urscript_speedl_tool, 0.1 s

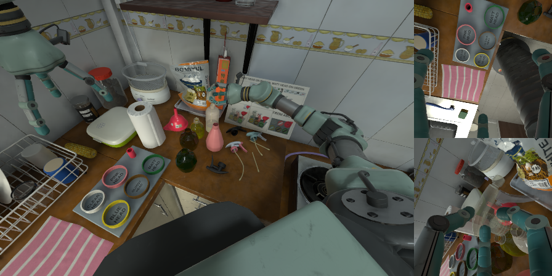R 26 424 644, -85 29 44, 30 95 -5, 31, tips 0 -22 150, 23 18 147, -14 12 147. L -324 229 304, 0 100 0, 92 0 39, 142, tips 0 82 147, 71 -41 147, -71 -41 147. Base. Head -23 49. Camera 671, 0 75 66, 100 0 0

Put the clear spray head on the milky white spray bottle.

speedl(in_tool([0.001, 0.011, 0.010, -0.03, -0.03, 0.01]), a=5) # right
rq_move(227) # right
set_thumb([0.000, 0.000, 0.000]) # right
set_index([0.000, 0.000, 0.000]) # right
set_middle([0.000, 0.000, 0.000]) # right
speedl(in_tool([0.000, 0.000, 0.000, 0.00, 0.00, 0.00]), a=5) # left
rq_move(0) # left
set_thumb([0.000, 0.000, 0.000]) # left
set_index([0.000, 0.000, 0.000]) # left
set_middle([0.000, 0.000, 0.000]) # left
set_base([0.000, 0.000, 0.00])
set_head([0.00, 0.00])
